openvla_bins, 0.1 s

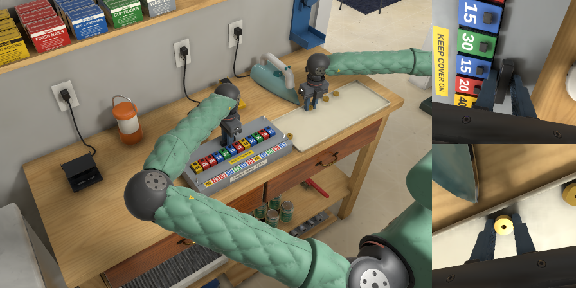R 393 -155 1591, 3 70 72, 93 -28 24, 25. L 43 -12 1399, 3 69 72, -54 -60 60, 21. Base. Camera 1066, -3 -69 -72

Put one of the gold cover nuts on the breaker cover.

128 128 128 128 128 128 37 127 125 124 128 128 128 50 128 128 128
